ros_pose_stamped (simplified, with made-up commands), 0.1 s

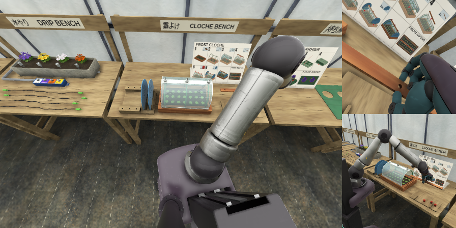R 425 -451 172, 0 0 -100, 97 -24 0, 10, tips 17 29 106, 18 64 108, 6 44 66, -10 41 59, -21 40 54. Base. Camera 8 137 787, 50 -11 -86, -21 -98 0
pose: {position: {x: 0.4252, y: -0.4507, z: 0.1717}, orientation: {x: 0.787, y: 0.617, z: -0.001, w: 0.000}}
gripper: {position: 0.0099}
thumb: {thumb_x: 0.0175, thumb_y: 0.0290, thumb_z: 0.1063}
index: {index_x: 0.0176, index_y: 0.0643, index_z: 0.1075}
middle: {middle_x: 0.0062, middle_y: 0.0437, middle_z: 0.0661}
ring: {ring_x: -0.0097, ring_y: 0.0411, ring_z: 0.0595}
little: {little_x: -0.0215, little_y: 0.0401, little_z: 0.0536}
base: {forward: 0.0000, left: 0.0000, turn_left: 0.000}

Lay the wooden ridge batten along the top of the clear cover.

pose: {position: {x: 0.4360, y: -0.3987, z: 0.2211}, orientation: {x: 0.787, y: 0.617, z: -0.001, w: -0.002}}
gripper: {position: 0.0069}
thumb: {thumb_x: 0.0173, thumb_y: 0.0298, thumb_z: 0.1055}
index: {index_x: 0.0177, index_y: 0.0614, index_z: 0.1064}
middle: {middle_x: 0.0062, middle_y: 0.0437, middle_z: 0.0666}
ring: {ring_x: -0.0097, ring_y: 0.0412, ring_z: 0.0594}
little: {little_x: -0.0212, little_y: 0.0401, little_z: 0.0534}
base: {forward: 0.0001, left: -0.0002, turn_left: 0.000}
